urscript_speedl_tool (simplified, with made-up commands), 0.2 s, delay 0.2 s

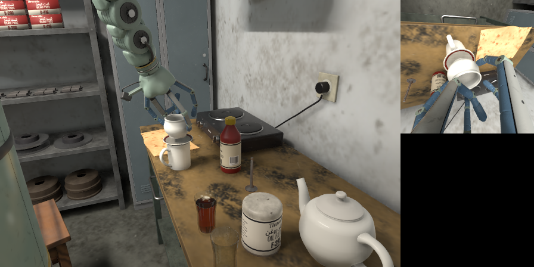R -77 267 800, 28 87 41, 49 -50 72, 81, tips 0 44 118, 43 -14 193, 29 39 192, -29 39 192, -44 -14 192. Camera 413, -2 36 93, 100 4 0

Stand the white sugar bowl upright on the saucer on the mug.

speedl(in_tool([0.004, -0.014, 0.021, 0.00, 0.00, 0.00]), a=5)
rq_move(142)
set_thumb([0.000, 0.000, 0.000])
set_index([0.000, 0.000, 0.000])
set_middle([0.000, 0.000, 0.000])
set_ring([0.000, 0.000, 0.000])
set_little([0.000, 0.000, 0.000])
